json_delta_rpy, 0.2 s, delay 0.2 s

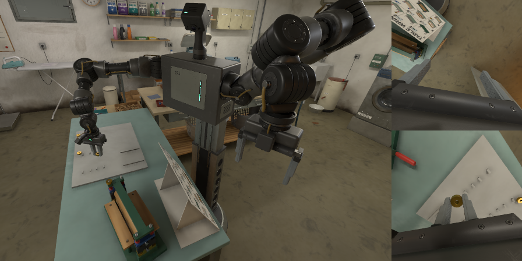R 468 -354 986, 0 0 -100, 49 -87 0, 25. L 427 485 1356, 0 0 -100, 0 100 0, 110. Base. Camera 814 564 1668, -69 -51 -52, -61 79 5

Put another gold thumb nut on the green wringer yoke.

{"right": {"position": {"x": 24.4, "y": 46.8, "z": 12.3}, "rotation": {"roll": 0.0, "pitch": 0.0, "yaw": 14.8}, "grip": 0.11}}
